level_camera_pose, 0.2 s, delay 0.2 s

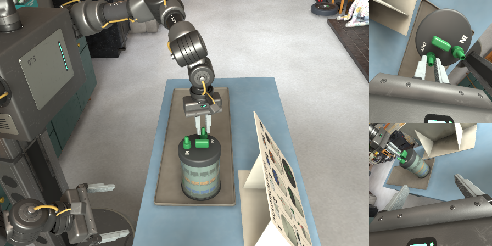R -209 662 538, 72 49 50, 35 37 -86, 110. L 17 684 861, 0 100 0, -99 0 -16, 19. Camera 901, -4 60 80, 100 6 0
R448666384572549550535537414110 L504671465500600500401500484019

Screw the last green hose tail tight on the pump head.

R448666384572548550535537414110 L504671465500600500400500505000
